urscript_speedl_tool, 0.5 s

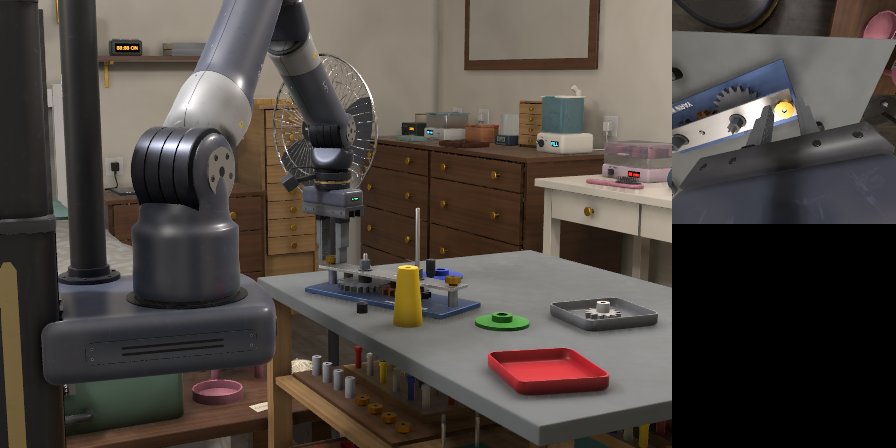R -7 325 1713, 0 100 0, -70 0 72, 33. Base. Camera 389, 0 16 99, 100 1 0

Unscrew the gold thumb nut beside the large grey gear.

speedl(in_tool([0.001, 0.001, 0.000, 0.00, 0.00, 2.10]), a=5)
rq_move(179)
set_base([0.000, 0.000, 0.000])
